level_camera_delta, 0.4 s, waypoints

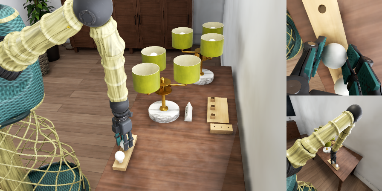R -155 873 963, -1 100 0, 69 1 -72, 42. Base. Camera 937, -4 53 84, 100 7 0

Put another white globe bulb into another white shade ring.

R500491499500500500497 B500500500
